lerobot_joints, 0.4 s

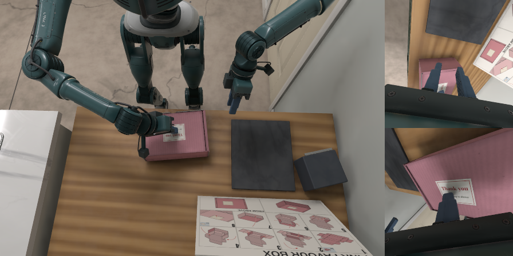R joints 73 12 -85 76 -83 66 54, 458 90 99, -17 50 -85, 2 -86 -51, 0. L joints 112 82 -120 136 -113 61 -26, 393 279 170, 44 -13 -89, 90 10 43, 30. Torso joints 469. Base. Camera 724 186 920, -32 -4 -95, -5 100 -3
{"right_j1.pos": 72.9, "right_j2.pos": 12.0, "right_j3.pos": -85.0, "right_j4.pos": 76.4, "right_j5.pos": -82.7, "right_j6.pos": 65.5, "right_j7.pos": 54.2, "right_grip.pos": 0, "left_j1.pos": 112.1, "left_j2.pos": 81.8, "left_j3.pos": -120.4, "left_j4.pos": 136.4, "left_j5.pos": -113.0, "left_j6.pos": 61.1, "left_j7.pos": -25.9, "left_grip.pos": 27, "t1.pos": 469.3, "forward.pos": 0.0, "left.pos": 0.0, "turn_left.pos": 0.0}

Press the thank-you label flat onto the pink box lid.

{"right_j1.pos": 71.6, "right_j2.pos": 11.5, "right_j3.pos": -85.6, "right_j4.pos": 75.4, "right_j5.pos": -83.3, "right_j6.pos": 64.5, "right_j7.pos": 53.5, "right_grip.pos": 3, "left_j1.pos": 112.0, "left_j2.pos": 81.8, "left_j3.pos": -120.5, "left_j4.pos": 136.2, "left_j5.pos": -113.0, "left_j6.pos": 61.0, "left_j7.pos": -26.0, "left_grip.pos": 27, "t1.pos": 469.3, "forward.pos": 0.1, "left.pos": 0.0, "turn_left.pos": 0.0}
